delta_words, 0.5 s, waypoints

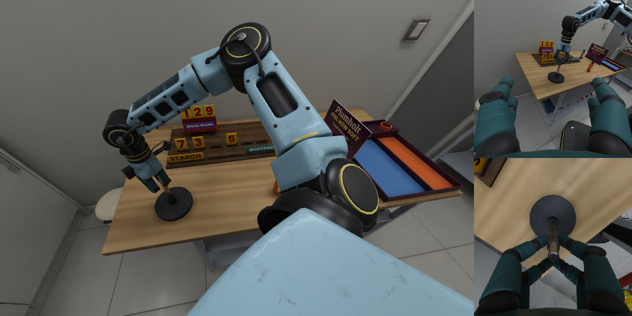R -251 457 306, 0 100 0, 80 -1 -59, 9, tips 19 -12 130, 19 13 131, -19 5 128, -19 -5 128. L -477 313 -55, 40 26 88, 91 -18 -36, 112, tips 19 66 131, 19 -66 131, -19 -66 131, -19 66 131. Base. Head -54 47. Camera 1426, 0 73 68, 100 0 0

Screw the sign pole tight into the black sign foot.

R left 1 away 1 cw 5 close 9t500525486i500462473m500472479r500528479 L right 0 tipaway 0 B500500500 E500500
